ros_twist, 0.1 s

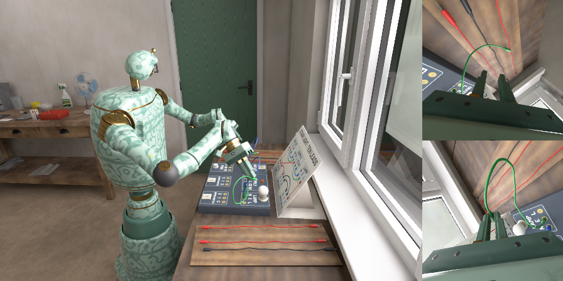R 601 -245 217, 52 -36 -78, -72 31 -62, 11. L 516 286 143, 53 21 -82, 57 62 53, 26. Base. Camera 623 -1115 717, -17 91 -37, 98 16 -7

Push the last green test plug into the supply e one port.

right_twist: {linear: {x: -0.019, y: 0.112, z: 0.037}, angular: {x: -0.73, y: 0.34, z: 1.51}}
right_gripper: {position: 0.000}
left_twist: {linear: {x: 0.077, y: 0.112, z: -0.035}, angular: {x: -0.82, y: -0.11, z: 1.56}}
left_gripper: {position: 0.026}
cmd_vel: {linear: {x: 0.000, y: 0.000}, angular: {z: 0.00}}
